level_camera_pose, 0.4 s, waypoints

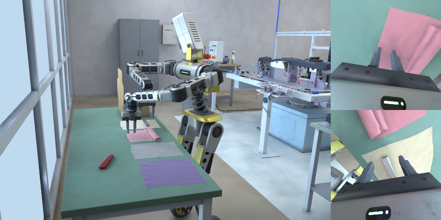R -113 503 1819, 0 100 0, -100 0 -9, 70. L -194 546 1636, -1 100 0, 96 1 27, 28. Base. Camera 580, 0 25 97, 100 -2 0
R472626705500600500400500491070 L452636659499600500596501527028 B500500500

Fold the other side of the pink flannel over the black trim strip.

L451640658
